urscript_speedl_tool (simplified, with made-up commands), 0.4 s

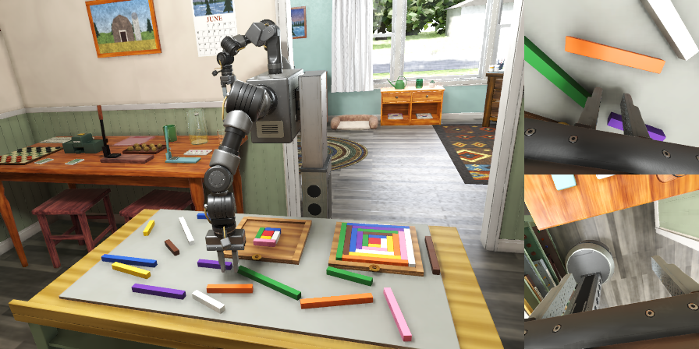R -209 313 2125, 0 100 0, 27 0 96, 110. L -152 652 959, 0 100 0, -100 0 10, 28. Base. Camera 711, -3 35 94, 100 8 0

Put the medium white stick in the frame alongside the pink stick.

right: speedl(in_tool([0.000, 0.000, 0.000, 0.00, 0.00, 0.00]), a=5)
right: rq_move(0)
left: speedl(in_tool([0.078, 0.038, 0.001, 0.00, 0.01, -0.75]), a=5)
left: rq_move(190)
set_base([0.000, 0.000, 0.000])
